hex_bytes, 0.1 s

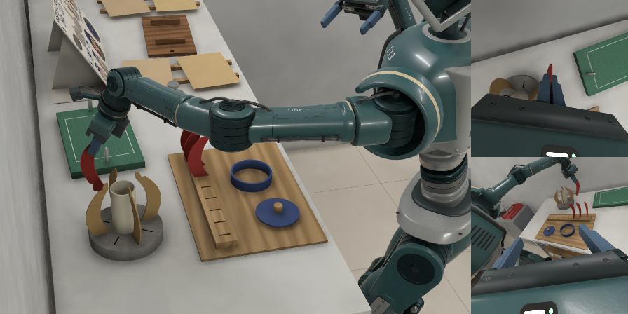R 298 813 1749, -59 34 -73, -72 19 67, 110. L -294 983 1421, -40 91 11, 25 -1 97, 3. Base. Camera 1161, 2 57 82, 100 -3 0

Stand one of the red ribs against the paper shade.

80080080080080080000077071A7BE7FB805808FFF800800800
